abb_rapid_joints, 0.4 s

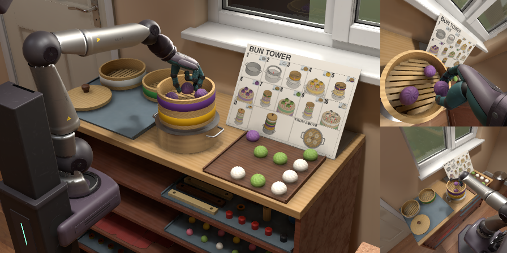R joints 26 -5 14 103 -23 51 34, 462 -131 222, -6 -7 -100, 80 -60 0, 37, tips 15 20 124, 23 71 125, 7 71 125, -10 41 59, -22 41 53. Torso joints 500. Base. Camera -808 -1115 1045, 68 52 -52, 59 -81 -5
MoveAbsJ [25.7,-4.6,13.7,103.3,-22.9,50.9,33.5], vmax, fine, tool0;
g_MoveTo 36.7;
Set_thumb [15.4,19.7,123.9];
Set_index [23.5,71.4,125.5];
Set_middle [6.5,71.4,125.2];
Set_ring [-10.0,41.4,59.1];
Set_little [-21.8,40.6,53.2];
Set_torso [499.7];
Set_base [0.0,0.0,0.0];

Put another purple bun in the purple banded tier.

MoveAbsJ [25.8,-3.0,14.0,108.9,-26.3,44.5,38.0], vmax, fine, tool0;
g_MoveTo 22.0;
Set_thumb [15.1,24.2,123.5];
Set_index [23.9,68.9,124.7];
Set_middle [6.5,69.1,124.6];
Set_ring [-10.0,41.2,59.4];
Set_little [-21.5,40.7,53.2];
Set_base [0.0,-0.1,0.0];
